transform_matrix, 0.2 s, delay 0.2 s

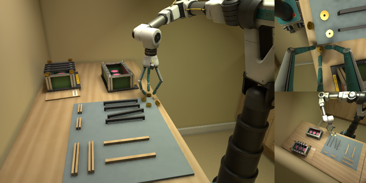R 337 -374 32, 0 0 -100, 72 -69 0, 39, tips 0 -26 199, 22 13 200, -23 13 199. Base. Camera 683 558 521, -26 -86 -44, -96 28 1
matrix: 0.691 0.723 0.002 0.337 0.723 -0.691 -0.004 -0.374 -0.001 0.004 -1.000 0.032; gripper: 0.039; thumb: 0.000 -0.026 0.199; index: 0.022 0.013 0.200; middle: -0.023 0.013 0.199
base: 0.000 0.000 0.000

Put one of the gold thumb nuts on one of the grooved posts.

matrix: 0.691 0.723 0.005 0.336 0.723 -0.691 -0.004 -0.375 0.000 0.006 -1.000 0.014; gripper: 0.023; thumb: 0.000 -0.017 0.199; index: 0.014 0.008 0.200; middle: -0.016 0.009 0.199
